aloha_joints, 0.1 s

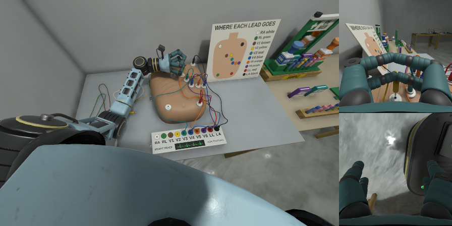R joints -43 7 0 59 -163 19 75, -51 -290 429, -5 0 -100, -5 100 0, 112, tips 19 -66 131, 19 66 131, -19 66 131, -19 -66 131. L joints 23 13 -2 79 104 -67 11, 587 100 986, 38 -92 9, -92 -38 0, 0, tips 19 2 108, 19 -7 111, -19 -4 106, -19 9 105. Torso joints 677. Base. Head 20 62. Camera 112 22 1358, 44 16 -88, 33 -94 0
[0.395, 0.223, -0.040, 1.386, 1.812, -1.168, 0.184, 0.00, 0.019, 0.002, 0.108, 0.019, -0.007, 0.111, -0.019, -0.004, 0.106, -0.019, 0.009, 0.105, -0.754, 0.115, 0.006, 1.021, -2.853, 0.325, 1.312, 1.00, 0.019, -0.066, 0.131, 0.019, 0.066, 0.131, -0.019, 0.066, 0.131, -0.019, -0.066, 0.131, 0.677, 0.000, 0.000, 0.000, 0.341, 1.082]

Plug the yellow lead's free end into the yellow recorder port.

[0.390, 0.208, -0.027, 1.370, 1.833, -1.176, 0.150, 0.00, 0.019, -0.013, 0.095, 0.019, 0.016, 0.086, -0.019, 0.011, 0.090, -0.019, -0.006, 0.092, -0.753, 0.115, 0.006, 1.021, -2.853, 0.325, 1.312, 1.00, 0.019, -0.066, 0.131, 0.019, 0.066, 0.131, -0.019, 0.066, 0.131, -0.019, -0.066, 0.131, 0.677, 0.000, 0.000, 0.000, 0.339, 1.082]
